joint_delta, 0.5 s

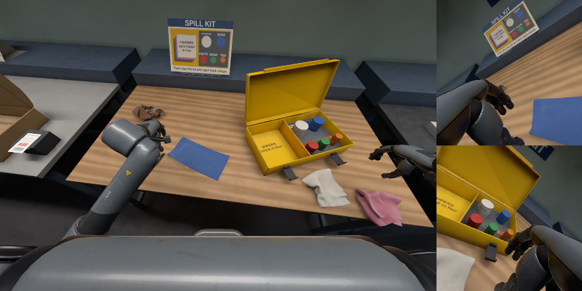R joints -28 40 43 119 63 -74 -13, 360 -579 194, 5 0 -100, 100 -5 5, 51, tips 17 13 124, 27 81 125, 6 81 125, -13 40 67. L joints -4 34 -20 141 3 -90 45, 461 224 204, 10 -1 -100, -98 -17 -9, 51, tips 17 -13 123, 27 -81 125, 6 -81 125, -13 -40 66. Torso joints 716. Base. Head 0 55. Camera 122 0 660, 57 0 -82, 0 -100 0

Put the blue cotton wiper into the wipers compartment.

R570503368557410533592501t500500500i500500500m500500500r500500500 L491459441476397487594501t500500500i500500500m500501500r500499500 B500500500
